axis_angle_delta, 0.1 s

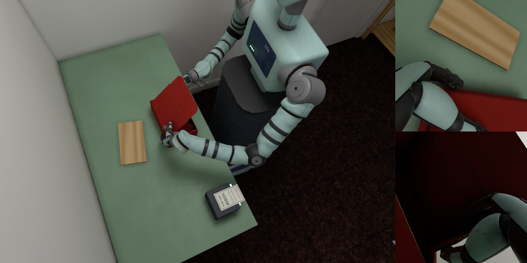R 403 -114 123, 82 3 -57, 50 43 75, 34, tips 13 16 104, 18 63 105, 4 62 105. L 483 55 103, -19 -89 -42, -56 -25 79, 72, tips 14 1 105, 18 -81 106, 4 -85 105. Base. Camera 607 571 1225, -21 -37 -91, -93 36 7

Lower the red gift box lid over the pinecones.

right position: 0.0 -0.3 0.1; rotation: -0.75 0.07 0.65 6.9; gripper: 4.0; thumb: 0.2 -0.4 0.0; index: 0.0 0.2 0.0; middle: 0.0 0.3 0.0
left position: -0.1 -0.1 -0.2; rotation: -0.24 -0.89 -0.39 0.6; gripper: 5.9; thumb: -0.1 -1.0 0.1; index: 0.0 0.7 0.1; middle: 0.0 0.5 0.0
base: 0.0 0.0 0.0
